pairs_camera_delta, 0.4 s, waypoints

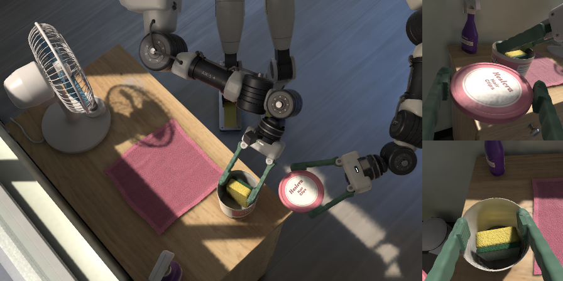R 70 122 1311, -44 85 30, -81 -51 27, 71. L 238 128 1309, -94 33 9, -27 -86 43, 117. Camera 1379, -3 -43 -90

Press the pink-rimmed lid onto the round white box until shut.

R: position x=-1 y=-4 z=-8 rotation rx=+0.0 ry=+0.0 rz=+0.1 grip=+1 | L: position x=+0 y=+0 z=+0 grip=-9
